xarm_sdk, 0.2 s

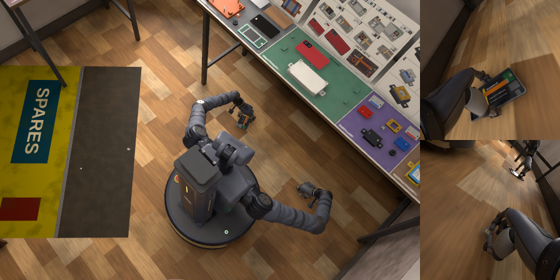R 468 -317 18, -5 0 -100, 5 100 0, 3, tips 18 33 106, 18 59 107, 7 43 69, -10 41 62, -21 40 56. L 573 292 15, -1 -1 -100, -42 91 0, 74, tips 15 -5 125, 23 -94 127, 6 -95 125, -10 -42 56, -22 -42 51. Base. Camera -400 -314 2164, 29 27 -92, 74 -67 4
right.set_servo_cartesian([467.7, -317.5, 17.7, 180.0, -2.7, 177.2])
right.set_gripper_position(28)
right.move_thumb(17.7, 33.1, 106.2)
right.move_index(18.3, 59.1, 107.3)
right.move_middle(6.6, 43.5, 68.8)
right.move_ring(-9.6, 40.8, 61.7)
right.move_little(-21.2, 40.0, 55.6)
left.set_servo_cartesian([573.2, 292.5, 14.6, -179.8, -0.7, -155.0])
left.set_gripper_position(658)
left.move_thumb(15.0, -5.4, 125.3)
left.move_index(23.4, -94.5, 126.5)
left.move_middle(6.4, -95.0, 125.3)
left.move_ring(-10.3, -41.8, 56.2)
left.move_little(-21.8, -42.1, 51.1)
base.move(0.0, 0.0, 0.0)

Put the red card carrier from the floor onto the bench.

right.set_servo_cartesian([467.6, -317.5, 17.6, 180.0, -2.7, 177.2])
right.set_gripper_position(12)
right.move_thumb(17.7, 33.6, 105.1)
right.move_index(18.5, 58.2, 106.6)
right.move_middle(6.5, 43.5, 69.6)
right.move_ring(-9.7, 40.5, 61.7)
right.move_little(-21.0, 40.0, 55.4)
left.set_servo_cartesian([572.1, 292.5, 15.5, -179.8, -1.0, -155.1])
left.set_gripper_position(522)
left.move_thumb(15.1, -18.6, 124.7)
left.move_index(23.3, -88.3, 126.7)
left.move_middle(6.4, -88.0, 125.3)
left.move_ring(-10.4, -42.8, 55.8)
left.move_little(-21.4, -41.9, 51.2)
